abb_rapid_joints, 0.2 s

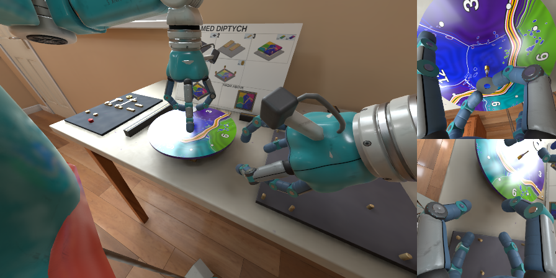R joints 52 21 -68 117 -136 60 -73, 309 103 942, 12 69 -71, 99 -16 1, 56, tips 0 -35 123, 35 0 123, 0 35 123, -35 0 123. L joints 37 65 -40 128 -105 98 20, 341 296 948, -1 0 -100, 73 -68 -1, 22, tips 0 19 111, 82 0 119, 0 -16 112, -83 0 119. Torso joints 503. Base. Head 42 39. Camera 140 57 1108, 58 52 -63, 67 -74 0
T_ROB_R: MoveAbsJ [51.5,21.0,-68.3,116.7,-135.9,60.4,-73.0], vmax, fine, tool0;
T_ROB_R: g_MoveTo 56.4;
T_ROB_R: Set_thumb [0.0,-35.0,123.2];
T_ROB_R: Set_index [35.1,0.0,122.9];
T_ROB_R: Set_middle [0.0,34.7,122.9];
T_ROB_R: Set_ring [-34.7,0.0,122.9];
T_ROB_L: MoveAbsJ [37.3,64.8,-40.1,128.3,-105.2,98.3,19.8], vmax, fine, tool0;
T_ROB_L: g_MoveTo 22.1;
T_ROB_L: Set_thumb [0.0,19.2,111.3];
T_ROB_L: Set_index [81.8,0.0,119.2];
T_ROB_L: Set_middle [0.0,-16.3,111.5];
T_ROB_L: Set_ring [-83.4,0.0,118.5];
Set_torso [502.7];
Set_base [0.0,0.0,0.0];
Set_head [42.0,38.9];

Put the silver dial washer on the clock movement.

T_ROB_R: g_MoveTo 56.2;
T_ROB_R: Set_thumb [0.0,-35.6,122.9];
T_ROB_R: Set_index [35.1,0.0,122.8];
T_ROB_R: Set_middle [0.0,35.2,122.7];
T_ROB_R: Set_ring [-34.8,0.0,122.8];
T_ROB_L: MoveAbsJ [36.4,64.5,-40.9,127.8,-106.6,97.4,19.3], vmax, fine, tool0;
T_ROB_L: g_MoveTo 7.4;
T_ROB_L: Set_thumb [0.0,16.5,110.0];
T_ROB_L: Set_index [83.2,0.0,117.8];
T_ROB_L: Set_middle [0.0,-10.9,107.9];
T_ROB_L: Set_ring [-88.3,0.0,115.6];
Set_head [41.8,39.0];
